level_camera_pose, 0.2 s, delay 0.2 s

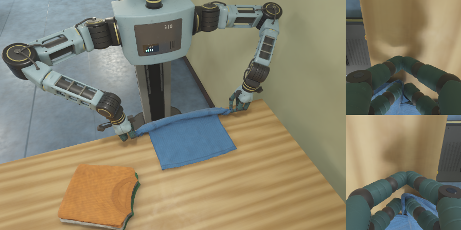R -180 725 432, 15 99 5, -30 0 95, 0, tips 19 -1 131, 19 8 133, -19 8 133, -19 -8 133. L 312 725 587, -15 99 -5, 30 0 -95, 0, tips 19 4 131, 19 -5 133, -19 -7 133, -19 7 133. Base. Camera 1567, 1 80 60, 100 -1 0
R455681358515599505470500595000t500500500i500500500m500500500r500500500 L578681397485599495530500405000t500500500i500500500m500500500r500500500 B500500500

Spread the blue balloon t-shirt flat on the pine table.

R457679352517598505470500595000t500527480i500458466m500457465r500543465 L580679391483598494530499405000t500474482i500543464m500544463r500456463
